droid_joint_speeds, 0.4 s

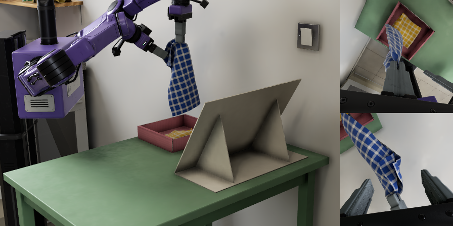R joints 122 61 89 129 -68 -51 62, 451 -42 343, 51 70 -50, -61 70 37, 90. L joints 128 -10 67 30 13 -145 -105, 539 -10 368, -5 0 -100, -40 -92 2, 3. Torso joints 665. Base. Camera 656 -2018 685, -8 96 -28, 100 7 -3

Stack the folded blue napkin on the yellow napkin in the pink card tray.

[-0.01, 0.01, 0.00, 0.00, 0.00, 0.04, 0.00, 0.04, 0.05, 0.03, -0.08, 0.09, -0.04, 0.14, -0.32, 1.00, -0.001, 0.000, 0.000, 0.000]
